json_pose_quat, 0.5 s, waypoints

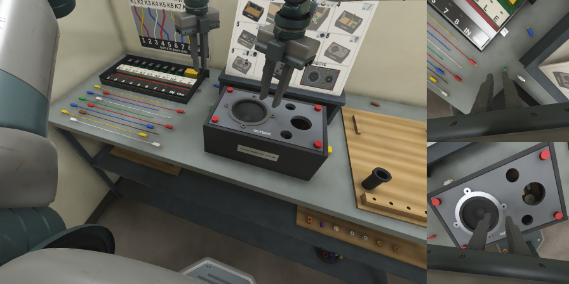R 585 29 997, 0 0 -100, -50 -87 0, 33. L 711 291 979, 0 0 -100, 79 -61 0, 20. Base. Camera 128 29 1323, 60 22 -77, 34 -94 0
{"right": {"position": [0.585, 0.029, 0.997], "rotation": [0.000, -0.966, 0.259, 0.001], "gripper": 0.033}, "left": {"position": [0.711, 0.291, 0.979], "rotation": [0.001, 0.898, 0.440, -0.002], "gripper": 0.020}, "base": [0.000, 0.000, 0.000]}

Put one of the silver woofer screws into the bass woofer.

{"right": {"position": [0.560, -0.105, 0.972], "rotation": [0.001, -0.999, 0.050, 0.002], "gripper": 0.020}, "left": {"position": [0.712, 0.290, 0.979], "rotation": [0.001, 0.878, 0.478, -0.002]}}
